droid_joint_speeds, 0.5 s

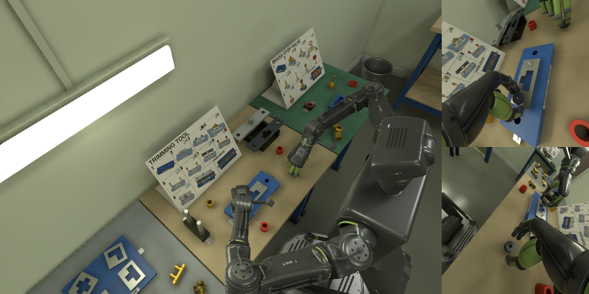R joints 80 66 -99 129 91 -45 -25, 322 -145 41, -1 -1 -100, 13 99 -1, 46, tips 15 16 124, 24 77 126, 6 78 125, -10 40 66, -21 39 60. L joints 106 52 -124 117 81 -30 12, 437 139 59, 0 0 -100, -57 82 0, 36, tips 15 -21 124, 23 -72 125, 6 -73 125, -10 -40 66, -21 -39 59. Torso joints 446. Base. Camera 167 585 1143, 39 -47 -79, -81 -58 -6

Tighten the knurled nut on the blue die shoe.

[0.01, 0.00, 0.00, 0.00, 0.01, -0.01, 0.00, 0.52, 0.000, 0.000, 0.000, 0.000, 0.000, 0.000, 0.000, 0.000, 0.000, 0.000, 0.000, 0.000, 0.000, 0.000, 0.000, -0.47, -0.10, 0.56, 0.35, -1.18, -1.22, 2.19, 0.62, 0.000, 0.000, 0.000, 0.000, 0.000, 0.000, 0.000, 0.000, 0.000, 0.000, 0.000, 0.000, 0.000, 0.000, 0.000, -0.003, 0.000, 0.000, 0.000]
